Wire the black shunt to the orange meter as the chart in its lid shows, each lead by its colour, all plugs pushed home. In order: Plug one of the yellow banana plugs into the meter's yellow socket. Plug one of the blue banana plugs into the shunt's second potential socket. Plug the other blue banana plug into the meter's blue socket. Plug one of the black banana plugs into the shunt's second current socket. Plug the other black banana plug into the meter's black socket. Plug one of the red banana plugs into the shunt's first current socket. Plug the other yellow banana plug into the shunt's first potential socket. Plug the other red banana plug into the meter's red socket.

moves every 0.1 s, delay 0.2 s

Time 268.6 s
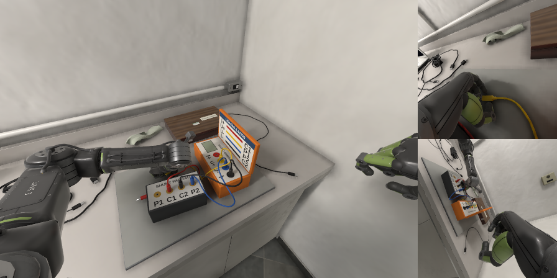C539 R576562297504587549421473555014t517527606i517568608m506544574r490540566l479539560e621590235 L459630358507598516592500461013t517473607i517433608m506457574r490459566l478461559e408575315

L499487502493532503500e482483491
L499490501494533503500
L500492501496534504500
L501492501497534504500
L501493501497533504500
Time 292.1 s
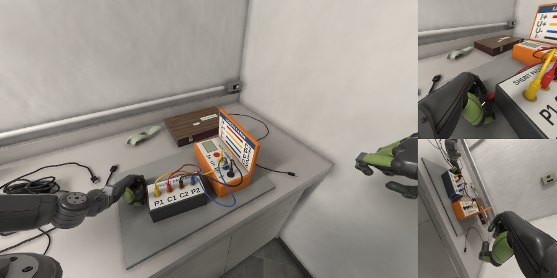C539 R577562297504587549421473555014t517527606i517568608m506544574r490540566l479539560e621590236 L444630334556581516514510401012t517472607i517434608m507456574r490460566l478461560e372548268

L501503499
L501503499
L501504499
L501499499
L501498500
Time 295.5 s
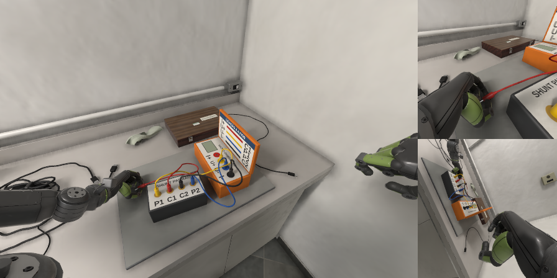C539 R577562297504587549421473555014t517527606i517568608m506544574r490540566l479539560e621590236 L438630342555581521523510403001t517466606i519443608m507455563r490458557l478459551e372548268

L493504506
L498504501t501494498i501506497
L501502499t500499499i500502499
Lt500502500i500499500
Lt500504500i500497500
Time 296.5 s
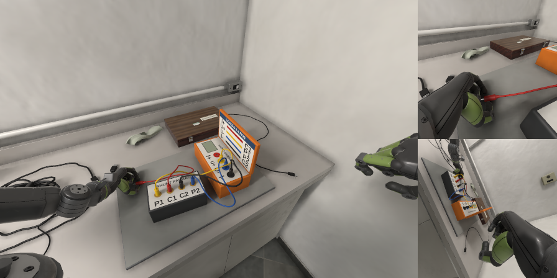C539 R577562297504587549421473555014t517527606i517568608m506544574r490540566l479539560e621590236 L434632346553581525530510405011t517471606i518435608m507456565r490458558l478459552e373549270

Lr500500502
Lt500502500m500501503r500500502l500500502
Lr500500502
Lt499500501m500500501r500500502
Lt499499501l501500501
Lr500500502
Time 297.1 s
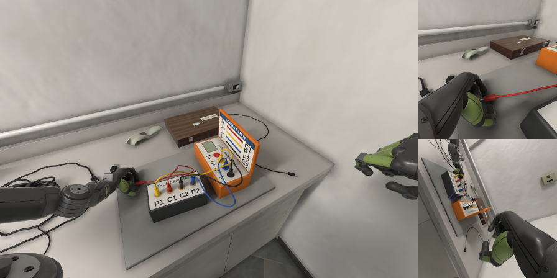C539 R577562297504587549421473555014t517527606i517568608m506544574r490540566l479539560e621590236 L434632346553581525530510405019t518478606i517432607m506457574r490459564l478460558e373549270

Lt499499500r500501501
L500497499501500500500t499495500i500502501l500501501
L500488499503500501500t500497500i500500501
L499479498508501503500t500497499i500503499m500500499
L498475496517505508500t501494498i501507497m500500497r500500497l500500498
L497476495525509513500t500501500i500501500m500500501r499500500l501500500
L497479494528511513500t500498500i500503500m500500501r500499500l501500500e498501489
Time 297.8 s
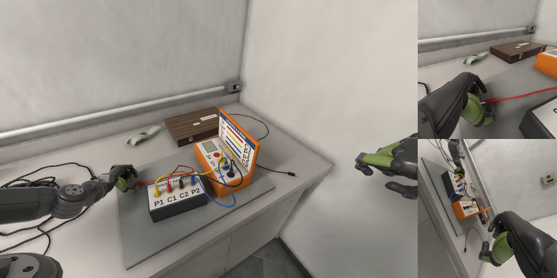C539 R577562297504587549421473555014t517527606i517568608m506544574r490540566l479539560e621590235 L433627346552581529529516406014t517474606i517433608m506457574r490460566l479461559e372547267

L497483494528512512500t500501501i499497501m500500502r500500502l500500501e498505491
L496487494527514511500e499503497
L496490494526517511500e500503502
L496492494525519511500
L496493495524520511500
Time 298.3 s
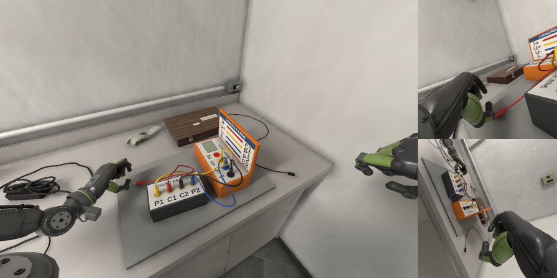C539 R577562298504587549421473555014t517527606i517568608m506544574r490540566l479539560e621590236 L430616344543567560498567426011t517472606i517434607m506457574r490460566l478461559e371547263

L496495495523522511500
L496496495522523512500
L495497496520523512500
L496497497518524513500
L496497497517525514500
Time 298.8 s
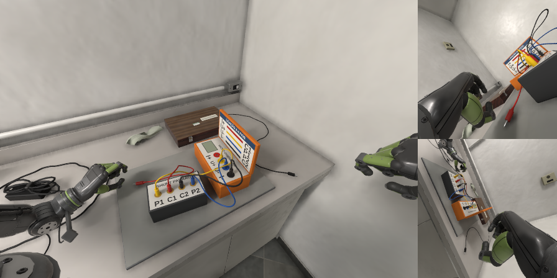C539 R577562297504587549421473555014t517527606i517568608m506544574r490540566l479539560e621590236 L428613343556549567459586470011t517472606i517434607m506457574r490460566l478461559e372549266

L496496497516525514500
L495496497515525514500
L495497498513526516500
L496497498511526517500
L497497498510526518500
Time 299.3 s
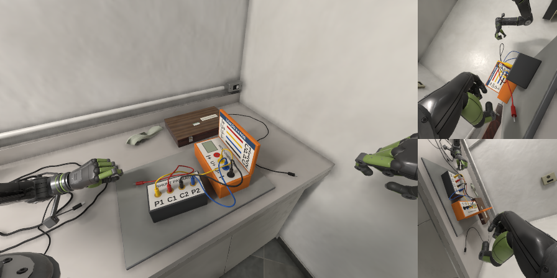C539 R577562297504587549421473555014t517527606i517568608m506544574r490540566l479539560e622590235 L425611341571548551435573522011t517472606i517434607m506457574r490460566l478461559e373553272

L497497498509526519500
L497497498507525520500
L497498497505524521500
L498499497504524522500
L499499498504524523500
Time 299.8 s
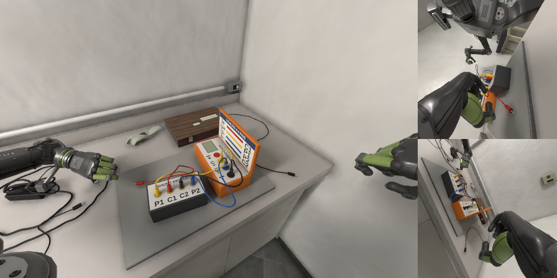C539 R577562297504587549421473555014t517527606i517568608m506544574r490540566l479539560e622590235 L424611339570567525436542564011t517472606i517434607m506457574r490460566l478461559e375556278

L500499498504523524500
L501499497503522525500
L501500497502522525500
L501501497502522525500
L502502497502522525500
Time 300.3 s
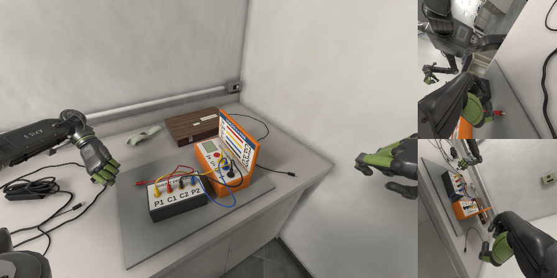C539 R577562297504587549421473555014t517527606i517568608m506544574r490540566l479539560e621590235 L422612337540591505458513590011t517472606i517434607m506457574r490460566l478461559e379559287

L503502496502522525500
L503504496502520523500e513499519
L503507495500514517500e510496514
L502506495499509510500e507494510
L500503496499504504500
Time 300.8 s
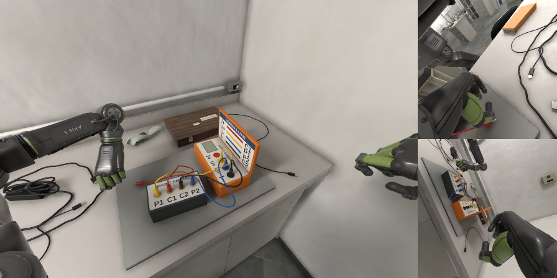C539 R577562297504587549421473555014t517527606i517568608m506544574r490540566l479539560e621590235 L422615336498600501494499600011t517472606i517434607m506457574r490460566l478461559e386561298

hold
hold
hold
hold
hold
L501499498
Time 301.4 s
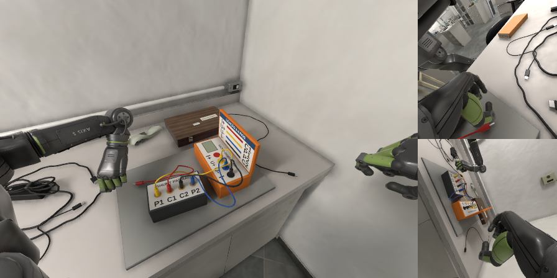C539 R577562297504587549421473555014t517527606i517568608m506544574r490540566l479539560e621590235 L421616335492600500500500600011t517472606i517434607m506457574r490460566l478461559e388560300

hold
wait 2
B500500493
B500500477
B500500460
B500500452
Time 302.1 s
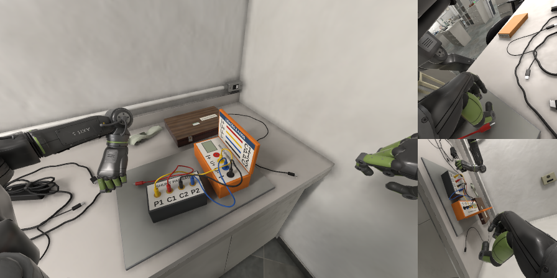C539 R577562297504587549421473555014t517527606i517568608m506544574r490540566l479539560e621590235 L422616334492600500500500600011t517472606i517434607m506457574r490460566l478461559e388560301

B499500454
B499500467
B500500485
hold
hold
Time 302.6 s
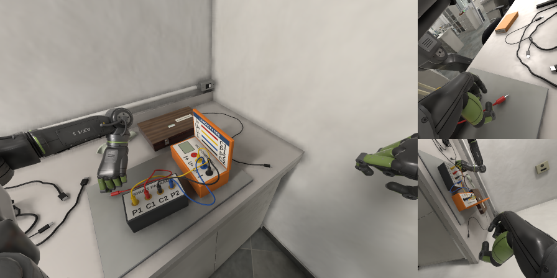C539 R576562297504587549421473555014t517527606i517568608m506544574r490540566l479539560e621590234 L422616334492600500500500600011t517472606i517434607m506457574r490460566l478461559e388560301

hold
hold
hold
L500501498500498502500
L499504498500495505500
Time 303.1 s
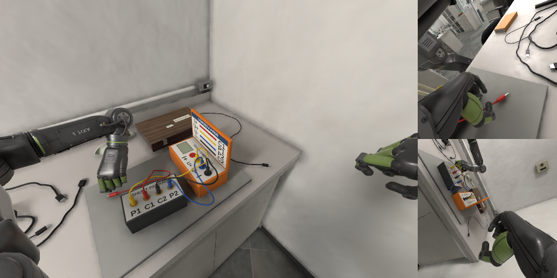C539 R577562297504587549421473555014t517527606i517568608m506544574r490540566l479539560e621590235 L422616334492600500500500600011t517472606i517434607m506457574r490460566l478461559e388560300

L499508498499492508500
L499510498499491510500
L499512498500491510500
L499513498500491509500
L499512498499494505500
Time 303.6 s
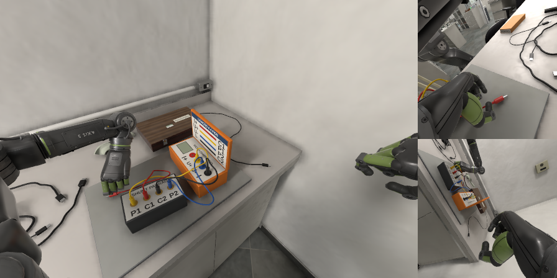C539 R577562297504587549421473555014t517527606i517568608m506544574r490540566l479539560e621590235 L421620334481598497489501599011t517472606i517434607m506457574r490460566l478461559e389561302

L500508499
L500504499
hold
hold
hold
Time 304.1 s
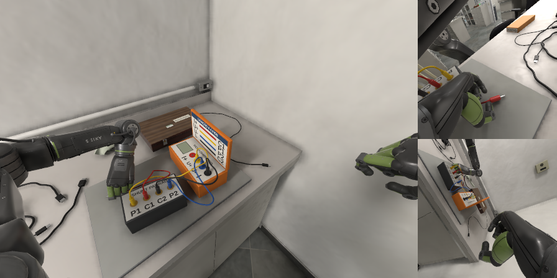C539 R576562297504587549421473555014t517527606i517568608m506544574r490540566l479539560e621590235 L420626334473596494480501598011t517472606i517434607m506457574r490460566l478461559e391563304

hold
hold
hold
L500498499
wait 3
L499500500501500500500
L497501500501500498500
L495502500501500497500
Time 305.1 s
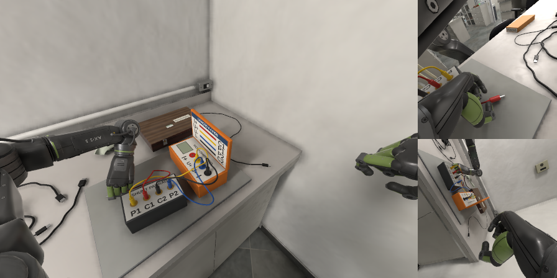C539 R577562297504587549421473555014t517527606i517568608m506544574r490540566l479539560e621590235 L420625334473596494480500598011t517472606i517434607m506457574r490460566l478461559e391563304

L495502500501500496500
L495502500501500496500
L495502500501499496500
L496502499501499497500
L498503498501500498500
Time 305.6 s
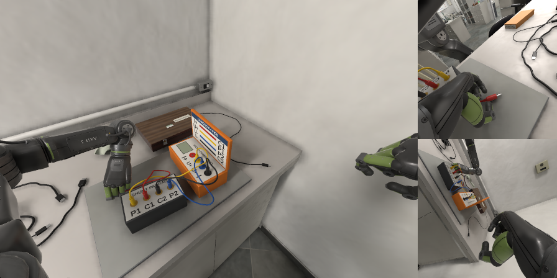C539 R577562297504587549421473555014t517527606i517568608m506544574r490540566l479539560e621590235 L418627334479598496480500598011t517472606i517434607m506457574r490460566l478461559e389563302

L500504498
L501503497
L501503497
L501503497
L502503497
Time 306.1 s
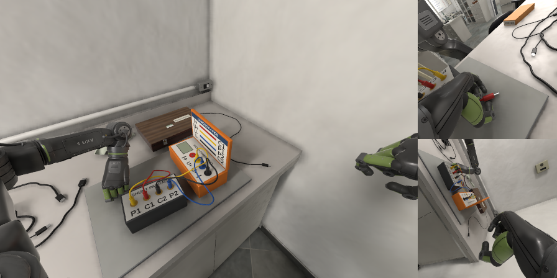C539 R577562297504587549421473555014t517527606i517568608m506544574r490540566l479539560e621590235 L417629334482598497480499598011t517472606i517434607m506457574r490460566l478461559e388563300

L502504497
L501504497
L501503497
L501503497
L501503497
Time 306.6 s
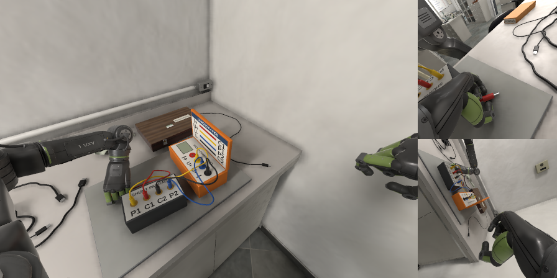C539 R577562297504587549421473555014t517527606i517568608m506544574r490540566l479539560e621590235 L417632333482598497480499598011t517472606i517434607m506457574r490460566l478461559e388564300

L501503497
L500499499
Li500500501
hold
hold
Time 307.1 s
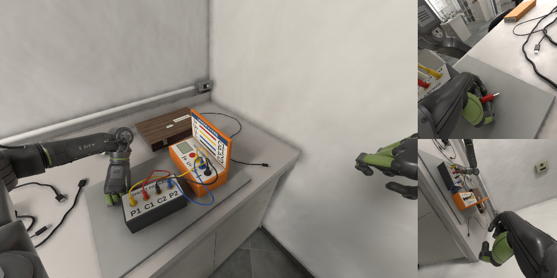C539 R576562297504587549421473555014t517527606i517568608m506544574r490540566l479539560e621590235 L418633333482598497480499598011t518472606i517434607m506457574r490460566l478461559e388564300

hold
L500499499
hold
L500498499
L500497499t500495500i500505500
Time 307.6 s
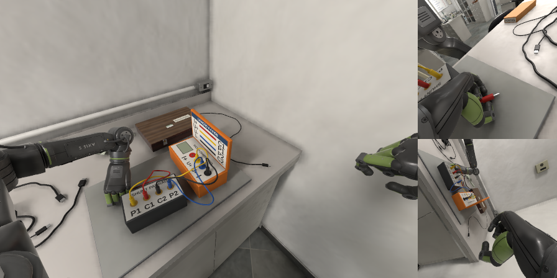C539 R577562297504587549421473555014t517527606i517568608m506544574r490540566l479539560e621590235 L417633333482598497480499598011t518472606i518434608m506457574r490460566l478461559e388564300

hold
Li501505500
Lt500498500i501505500
Li501505500
Lt500498500i500505500
